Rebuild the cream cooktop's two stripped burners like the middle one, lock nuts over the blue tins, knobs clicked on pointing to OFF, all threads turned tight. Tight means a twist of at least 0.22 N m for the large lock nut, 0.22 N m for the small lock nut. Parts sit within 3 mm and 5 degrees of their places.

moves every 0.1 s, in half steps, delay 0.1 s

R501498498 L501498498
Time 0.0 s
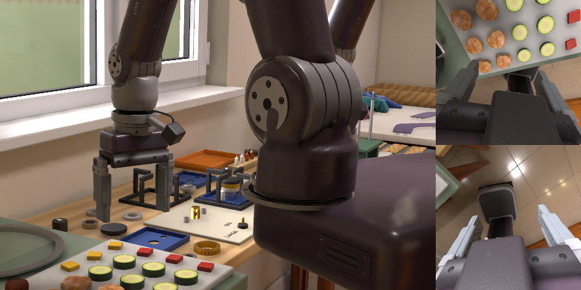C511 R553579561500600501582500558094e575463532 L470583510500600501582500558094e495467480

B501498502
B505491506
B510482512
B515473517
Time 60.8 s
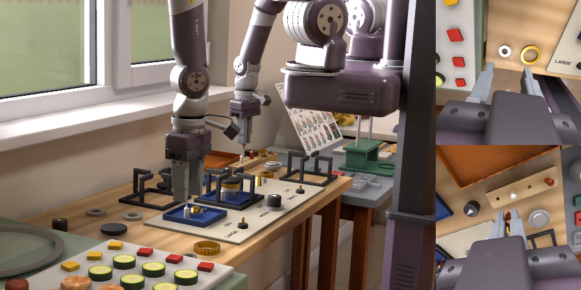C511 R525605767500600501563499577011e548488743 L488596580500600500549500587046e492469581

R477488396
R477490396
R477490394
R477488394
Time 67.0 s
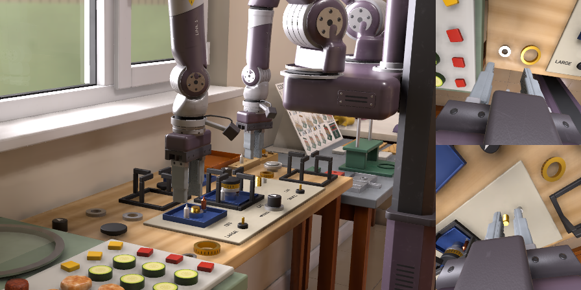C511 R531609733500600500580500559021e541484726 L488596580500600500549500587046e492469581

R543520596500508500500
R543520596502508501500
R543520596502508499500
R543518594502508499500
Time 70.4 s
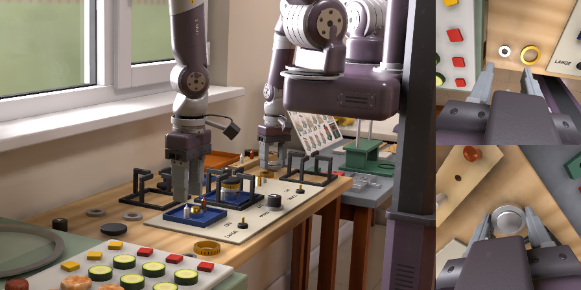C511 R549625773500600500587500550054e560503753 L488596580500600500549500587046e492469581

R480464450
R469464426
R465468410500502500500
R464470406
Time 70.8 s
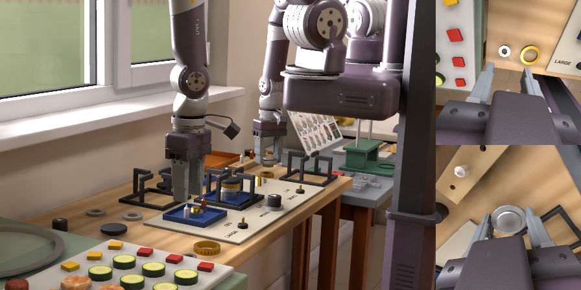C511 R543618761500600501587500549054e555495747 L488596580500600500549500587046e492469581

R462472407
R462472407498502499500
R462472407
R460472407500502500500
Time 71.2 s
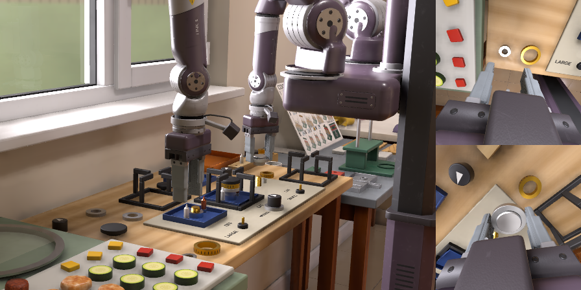C511 R534613741500600500588500547054e545488734 L488596580500600500549500587046e492469581

R459472405500502500500
R460472407
R460472407500502500500
R458470408
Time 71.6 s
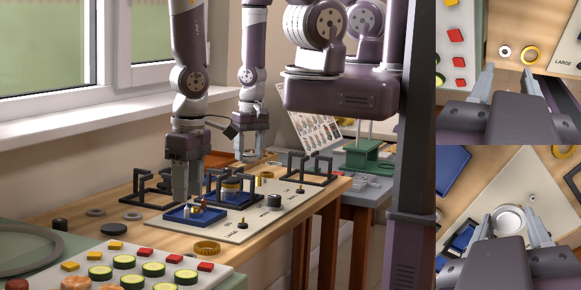C511 R526608723500600500589500546054e535482718 L488596580500600500549500587046e492469581

R458470408499502498500
R458472408499502498500
R458478408500502500500
R457486406500502500500
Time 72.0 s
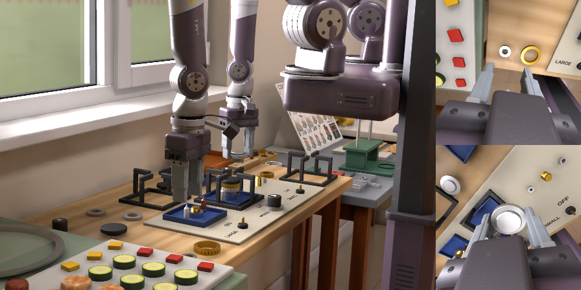C511 R516602700500600500589500545054e529476700 L488596580500600500549500587046e492469581

R459492404
R458496402498502501500
R461498403498504501500
R461500403
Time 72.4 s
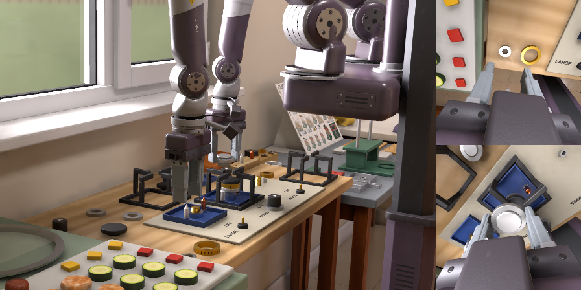C511 R506600680500600501590499543054e527476683 L488596580500600500549500587046e492469581

R461508403
R459520405499502502500
R463534411
R466544414498502501500
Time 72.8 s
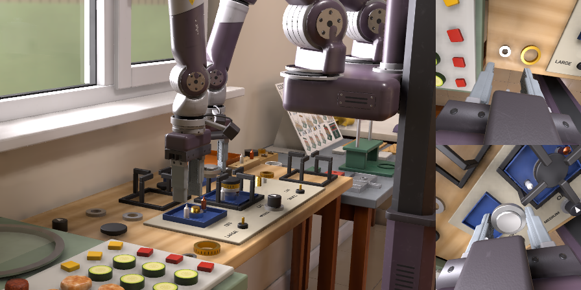C511 R498602662500600501591499542054e526482669 L488596580500600500549500587046e492469581

R468548424
R475548439
R485538461
R495518483499502502500
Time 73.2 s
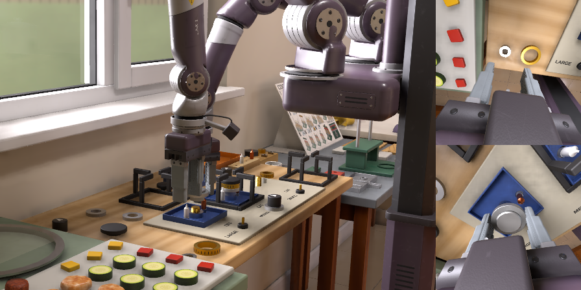C511 R491614644501600501591499541054e525496659 L488596580500600500549500587046e492469582

hold
hold
hold
hold
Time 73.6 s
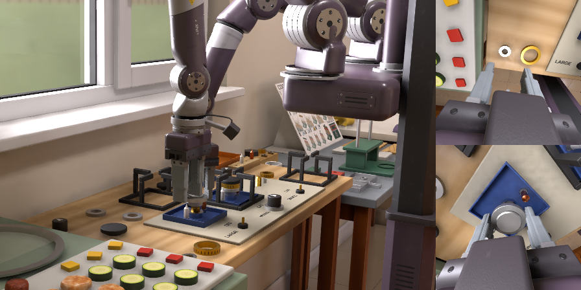C511 R490615643500600500592500540054e525499658 L488596580500600500549500587046e492469582

R502502499
R504506499
R504516501
R502522501
R502514501
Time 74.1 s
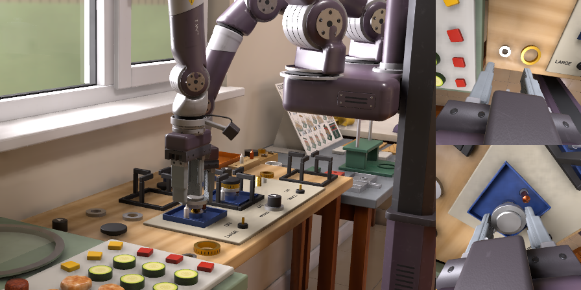C511 R490617643500600500592500540054e525501657 L488596580500600500549500587046e492469581

hold
hold
hold
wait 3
R502498501500500500511 L502498501500500500524
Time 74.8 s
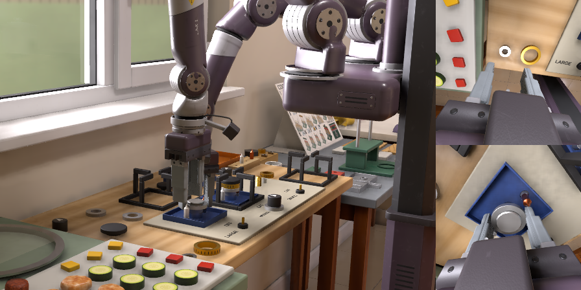C511 R490619643500600500592500540054e525503657 L488596580500600500549500587046e492469581

hold
hold
hold
R504486505 L505504505498492501500
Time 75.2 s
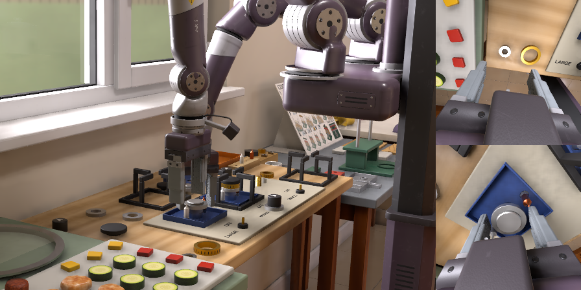C511 R490619643500600500592500540065e525503657 L488596580500600500549500587070e492469582

R505462509 L512518513498478501500
R506446529 L518526520500470500500
R506444560 L519528522500466500500
R509450585 L518530520500466500500
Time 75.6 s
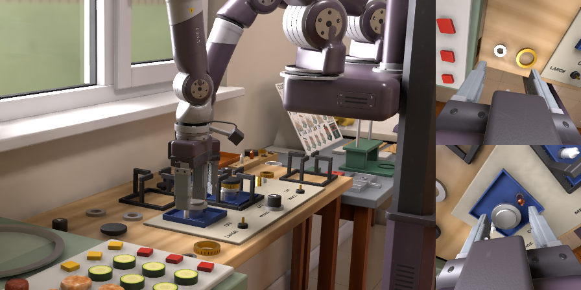C511 R491611648500600500592500540065e525496660 L490601583500600500534500594070e490473583

R510456597 L519532522500468500500
R509462601 L519534522500468500500
R513474606 L518534520501466502500
R514482608 L518534520499466502500
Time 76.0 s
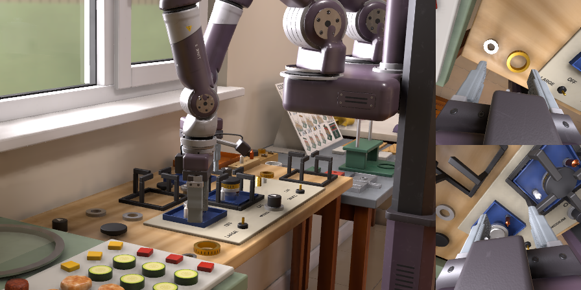C511 R493602668499600499592501540065e525484673 L493609587501600500510500600070e487481584

R512486609 L519536522500466500500
R510486609 L518536520500468500500
R512486609 L518536520500470500500
R512486609 L513526515500476500500
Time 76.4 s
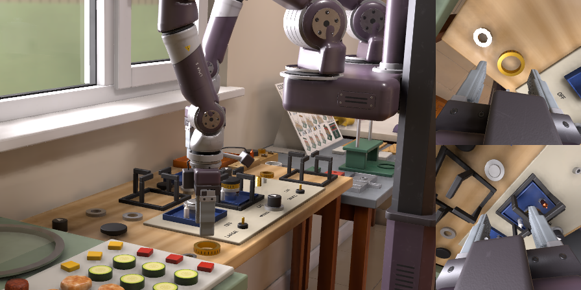C511 R495600692500600500592500540065e525480689 L497617591500600500485500599070e483490587

R512486611 L508512508500488500500
R514486610
R512488609500500500500
R512490609
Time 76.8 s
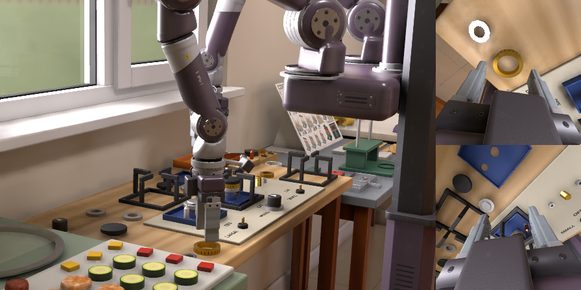C511 R498597715500600500592500540065e527477705 L498620593500600500476500597070e482495589

R512492611
R510494603
R509498591
R508498564
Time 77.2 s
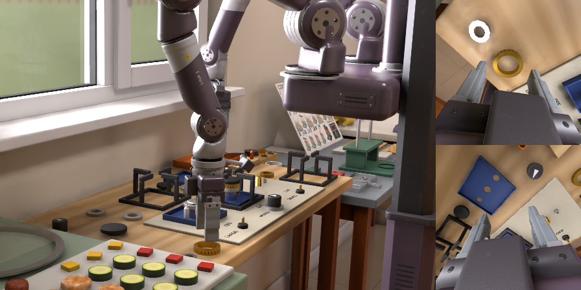C511 R500595737500600499592500540065e532478720 L498620593500600500477500597070e482495589

R506498529
hold
hold
hold
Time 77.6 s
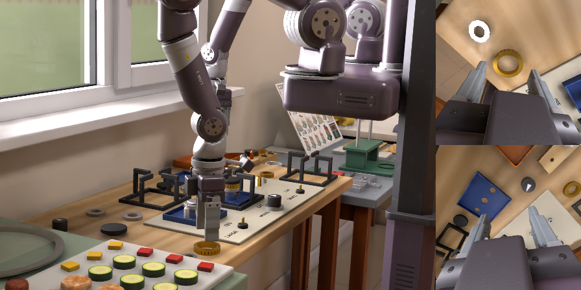C511 R501595743500600499592500540065e533480724 L498620593500600500477500597070e482495589

hold
L502516499
L502532499
L502536499
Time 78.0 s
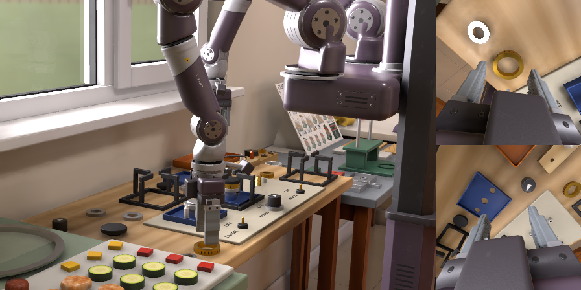C511 R501595743500600500592500540065e533480724 L498622593500600500477500597070e482496588

L502532501
L502518501
hold
L502498499
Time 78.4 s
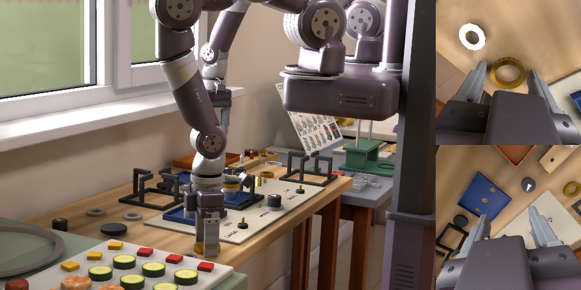C511 R501595743500600500592500540065e533480724 L498628593500600500477500597070e481503588

hold
L502500499501500502460
L502500501501500502460
L502498501500500500460
L502498499500500500490
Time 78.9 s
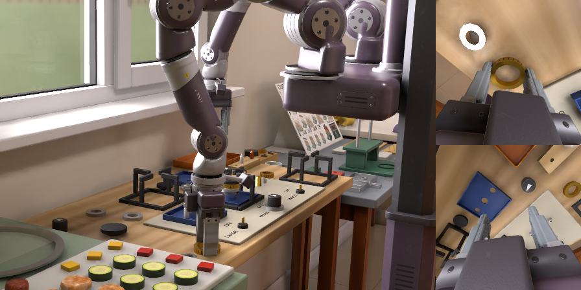C511 R501595743500600500592500540065e533480724 L498628593500600500477500597055e481504588

L501494502500500500490
L500480515498500501490
L496462532
L493456558
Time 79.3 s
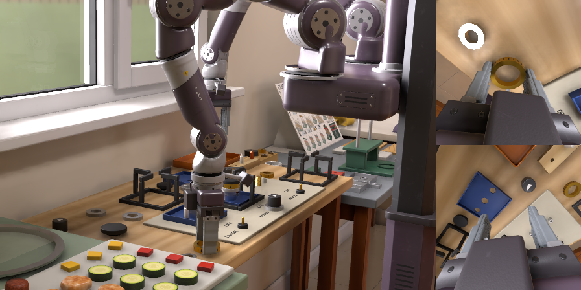C511 R501595743500600500592500540065e533480724 L498627594500600500477500597054e481502590

L491460579
L489464588502502499500
L488466591
R502498499 L488468591
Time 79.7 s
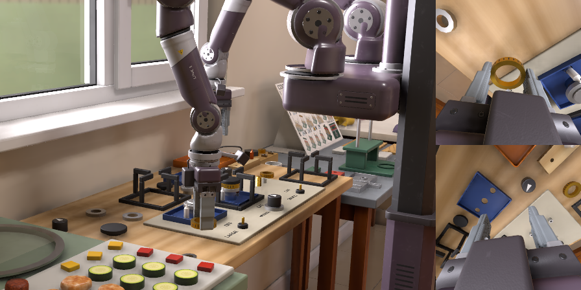C511 R501595743500600500592500540065e533480724 L495618609500600499477501597054e481493611

L489470588
L488476591
L488486591
L488500578
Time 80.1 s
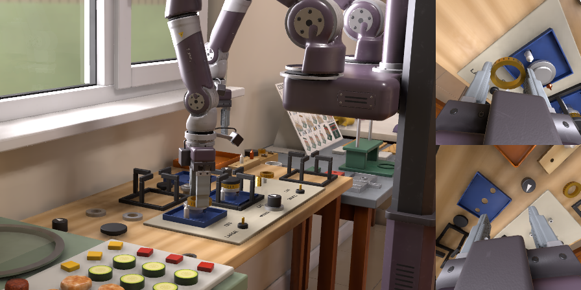C511 R501595743500600500592500540065e533480724 L493612629500600499477501597054e486486632

L490510561500500500500
L493508535
hold
hold
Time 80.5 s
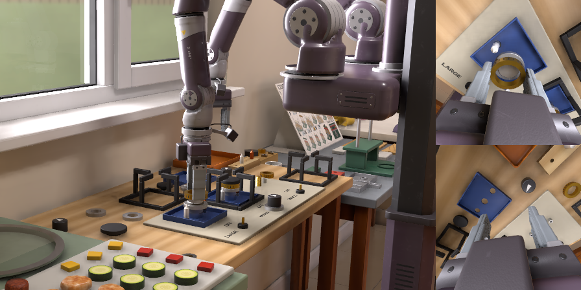C511 R501595743500600500592500540065e533480724 L491613643500600499477501597054e491486643

hold
L502500499
L502500499
L502500499
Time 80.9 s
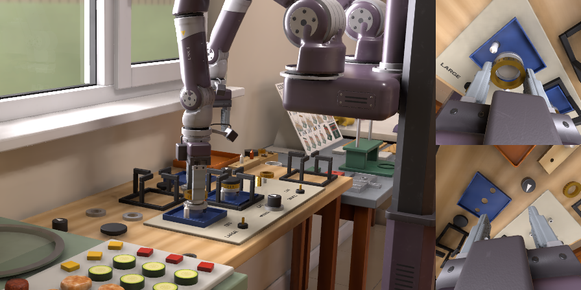C511 R501595743500600500592500540065e533480724 L491613643500600500477500597054e491486643

L501504498
L501510498
L502516499
L502514499
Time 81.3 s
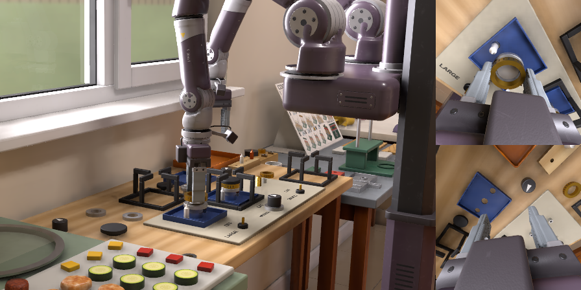C511 R501595743500600500592500540065e533480724 L491615643500600499477501597054e490488643

hold
hold
hold
hold
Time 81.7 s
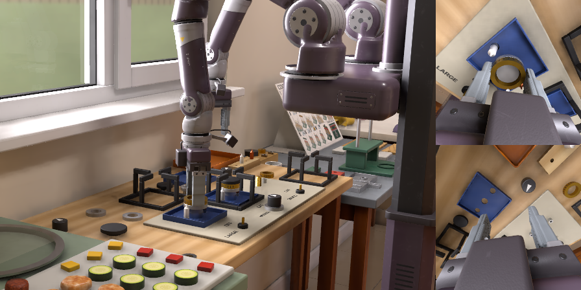C511 R501595743500600500592500540065e533480724 L491617643500600500477500597054e490490644

L502500499500500500518
hold
hold
hold
L497488497
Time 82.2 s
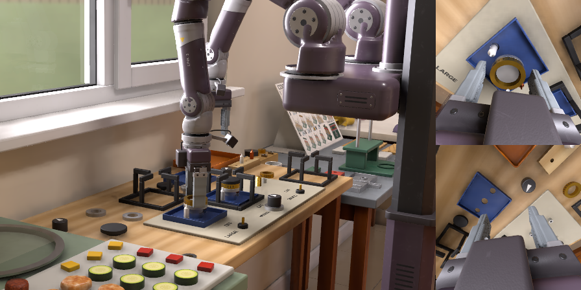C511 R501595743500600500592500540065e533480724 L491617643500600500477500597072e490490644

L489472491
L469470479
L445480466
L423492455
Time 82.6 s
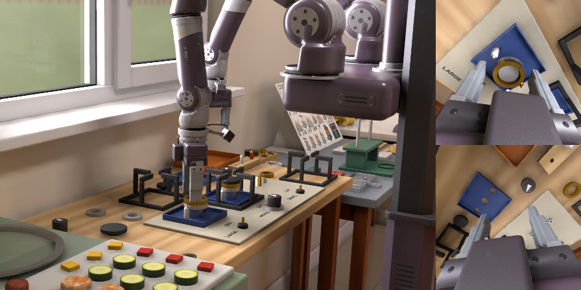C511 R501595743500600500592500540065e533480724 L487613641500600500477500597072e489486640

L416500451
L415506449
L417512448
L417518448
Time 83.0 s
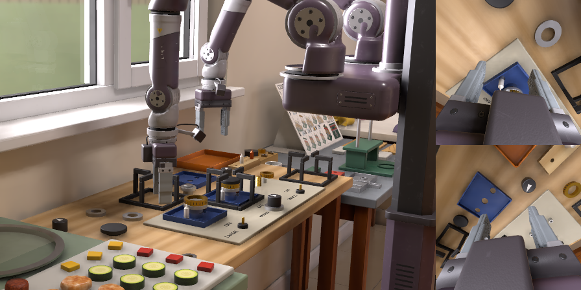C511 R501595743500600500592500540065e533480724 L470612631500600500477500597072e481486627

L418522450
L425524454
L435524462
L456516475
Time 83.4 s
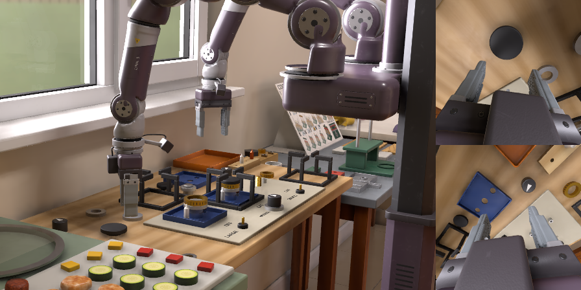C511 R501595743500600500592500540065e533479724 L452617620501600500477500597072e476494617

L482506488
hold
hold
hold
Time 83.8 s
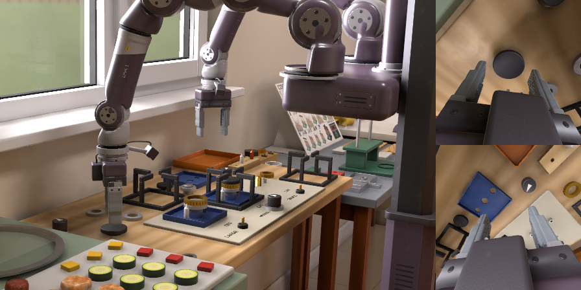C511 R501595743500600500592500540065e533479724 L446620617500600499477501597072e474498614

L501514502
L501530502
L502534499
L502528499
